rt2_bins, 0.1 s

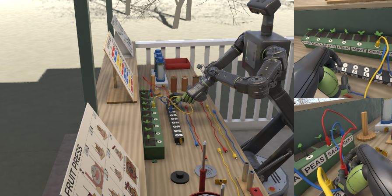R 598 -26 41, 80 15 -58, 33 -92 22, 0, tips 22 37 105, 18 59 108, 6 45 63, -10 43 56, -22 42 51. L 510 180 151, 26 -38 -89, -83 -56 0, 12, tips 17 -28 106, 17 -66 108, 7 -44 74, -10 -40 67, -21 -39 60. Base. Camera 814 1810 886, -4 -92 -40, -100 5 -2

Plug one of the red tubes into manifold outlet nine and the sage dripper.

0 128 128 129 128 128 128 255 127 121 132 127 135 132 128 127 131 128 126 130 128 127 130 128 128 128 128 128 128 222 128 128 128 128 128 128 128 128 128 128 128 128 128 128 128 128 128 128
